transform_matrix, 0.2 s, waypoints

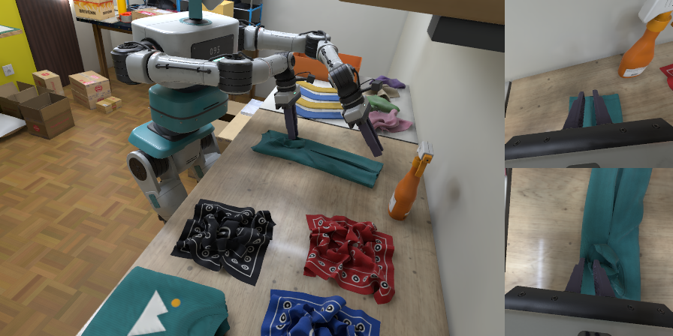R 397 151 892, 29 4 -96, 15 -99 0, 21. L 691 149 952, 63 11 -77, 16 -99 0, 20. Base. Camera 820 -808 1466, -42 70 -58, 82 57 9
right matrix: 0.944 0.154 0.292 0.397 0.148 -0.988 0.045 0.151 0.295 0.001 -0.955 0.892; gripper: 0.021
left matrix: 0.758 0.162 0.632 0.691 0.122 -0.987 0.106 0.149 0.641 -0.003 -0.767 0.952; gripper: 0.020
base: 0.000 0.000 0.000

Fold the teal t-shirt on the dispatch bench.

right gripper: 0.026
